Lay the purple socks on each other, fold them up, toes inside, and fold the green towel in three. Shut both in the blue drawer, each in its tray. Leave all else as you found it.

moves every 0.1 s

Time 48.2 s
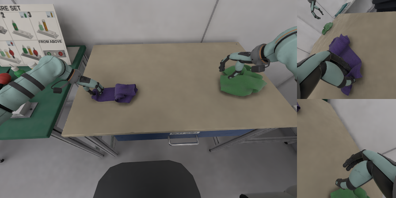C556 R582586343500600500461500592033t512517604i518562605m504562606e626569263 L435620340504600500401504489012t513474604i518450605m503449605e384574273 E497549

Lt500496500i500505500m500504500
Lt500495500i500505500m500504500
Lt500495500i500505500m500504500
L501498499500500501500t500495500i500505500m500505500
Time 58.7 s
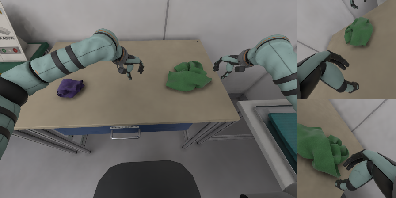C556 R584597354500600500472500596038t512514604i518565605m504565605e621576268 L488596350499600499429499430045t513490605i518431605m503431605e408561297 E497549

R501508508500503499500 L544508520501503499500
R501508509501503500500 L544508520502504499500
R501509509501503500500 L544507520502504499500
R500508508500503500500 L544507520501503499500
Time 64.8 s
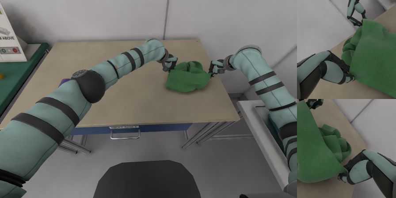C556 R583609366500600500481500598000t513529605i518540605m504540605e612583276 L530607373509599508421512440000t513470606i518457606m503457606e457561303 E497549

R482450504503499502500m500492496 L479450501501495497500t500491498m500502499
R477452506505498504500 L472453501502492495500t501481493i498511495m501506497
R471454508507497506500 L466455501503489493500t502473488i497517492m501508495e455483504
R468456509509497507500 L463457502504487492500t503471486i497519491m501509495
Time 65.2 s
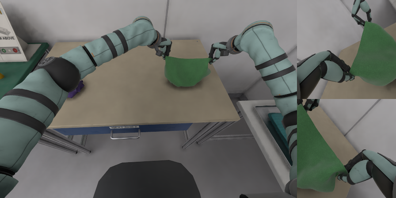C556 R573589369494600507479492597000t513529605i518540605m504540605e611576283 L519587374515598513430520431000t513467606i518457606m503459605e439553306 E497549

R467457509509497507500e485495518 L461459502504486492500
R467457510509496507500 L461459502504485492500
R467458510510496507500 L462459502504485492500
R467458509510497507500 L462459502504486491500
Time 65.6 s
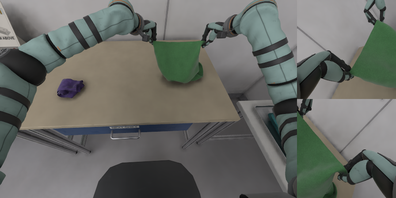C556 R558570375483597520476476594000t514529605i518540605m504540605e605572290 L503570376523594524450532420000t512464604i519457606m504465602e422547304 E497549

R467457509510497507500 L462460502504486491500
R467458510510496507500 L462459502504486492500
R467458510510496507500 L462459502504487492500
R470457510509496508500 L465459504505490492500
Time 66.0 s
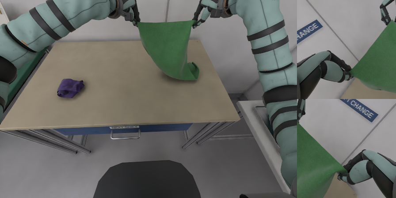C556 R544552380472590532474460588000t514529605i518540605m504540605e597567298 L487552378529589535473543414000t512463604i519457606m504465602e410542300 E497549

R473456511509495508500 L468457507506494493500
R477455512510495507500 L470455509507499494500
R481454513510495507500e475484515 L473454512508503494500
R482454513509494507500 L474454514509506493500
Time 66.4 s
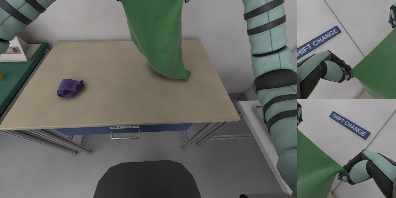C556 R533533386460582541473446580000t514529605i518540605m504540605e587560305 L474533383537582544480554418000t512463604i519457606m504465602e404537296 E497549

R482454514509493507500 L474454514510507493500
R483455513509494507500 L475455513510506494500
R485457511508495507500 L478457511508505495500
R488462508507496506500 L482462508507504495500t504476488
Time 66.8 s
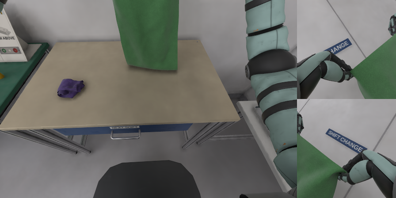C556 R525513393448572545471435570000t513529605i518540605m504540605e577549310 L464513389548572550478565428000t512463604i519457606m503465603e404534296 E497549

R491468504505498504500 L486468504506502496500
R494475501504499503500 L491475501504501498500i496520490
R497482500 L495482499502501499500
R500489499 L497490499m501504498
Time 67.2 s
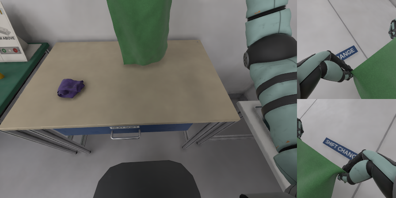C556 R521502394443567548472430566000t513529605i518540605m504539605e572541311 L459503391553567553478570432000t512462604i519456606m503464603e407530297 E497549

L499495498
hold
L500499498
L500499498
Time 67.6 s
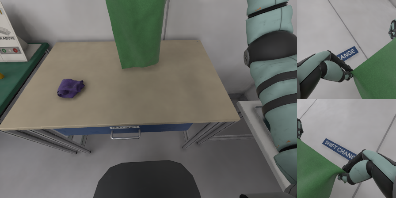C556 R520501394443567548472430565000t513529605i518540605m504539605e572541311 L459502391553566553479571433000t511462604i519456606m503464603e407530297 E497549

hold
hold
hold
hold
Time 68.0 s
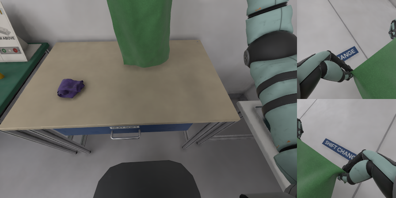C556 R520501394443567548472429565000t513529605i518540605m504539605e572541311 L459501391553566553479571433000t511462604i519456606m503464603e407530297 E497549

hold
hold
hold
hold
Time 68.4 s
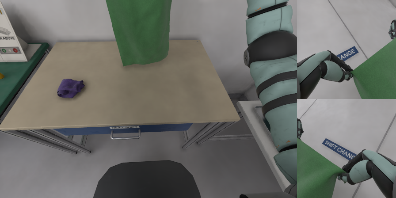C556 R521501394443567548472429565000t513529605i518540605m504539605e572541311 L459501391553566553479571433000t511462604i519456606m503464603e407530297 E497549

hold
hold
hold
hold
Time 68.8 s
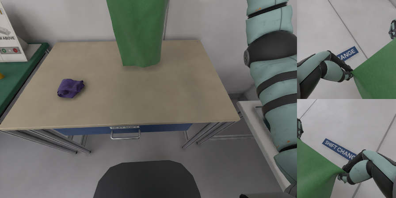C556 R521501394443567548472429565000t513529605i518540605m504539605e572541311 L459501391553566553479571433000t511462604i519456606m503464603e407530297 E497549

hold
hold
hold
hold
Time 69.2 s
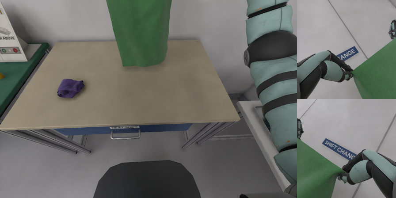C556 R521501394443567548472429565000t513529605i518540605m504539605e572541311 L459501391553566553479571433000t511462604i519456606m503464603e407530297 E497549

hold
hold
hold
hold
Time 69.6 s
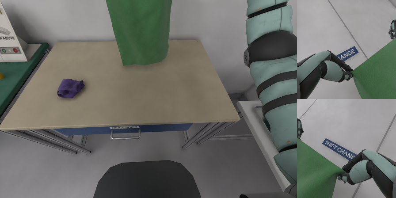C556 R521501394443567548472429565000t513529605i518540605m504539605e572541311 L459501391553566553479571433000t511462604i519456606m503464603e407530297 E497549

hold
hold
hold
hold
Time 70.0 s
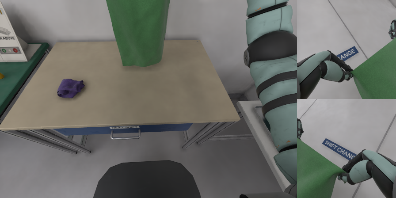C556 R521501394443567548472429565000t513529605i518540605m504539605e572541311 L459501391553566553479571433000t511462604i519456606m503464603e407530297 E497549

hold
hold
hold
hold
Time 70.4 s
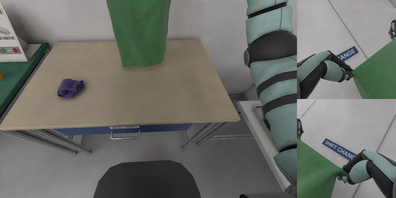C556 R521501394443567548472429565000t513529605i518540605m504539605e572541311 L459501391553566553479571433000t511462604i519456606m503464603e407530297 E497549

hold
hold
hold
hold
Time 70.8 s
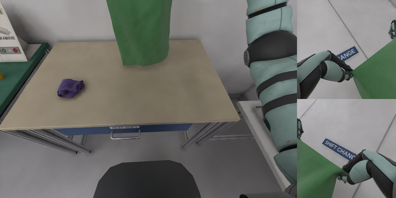C556 R521501394443567548472429565000t513529605i518540605m504539605e572541311 L459501391553566553479571433000t511462604i519456606m503464603e407530297 E497549

hold
hold
hold
hold
